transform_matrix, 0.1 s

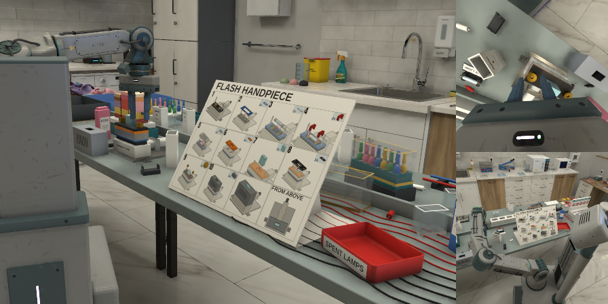R 475 -274 136, 0 1 -100, 56 83 1, 34. Base. Camera -893 -50 384, 91 -34 -25, -34 -94 2
matrix: -0.826 0.563 0.003 0.475 0.563 0.826 0.013 -0.274 0.005 0.012 -1.000 0.136; gripper: 0.034
base: 0.000 0.000 0.000

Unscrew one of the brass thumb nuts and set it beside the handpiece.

matrix: -0.827 0.562 0.002 0.474 0.562 0.827 0.012 -0.273 0.005 0.011 -1.000 0.118; gripper: 0.012
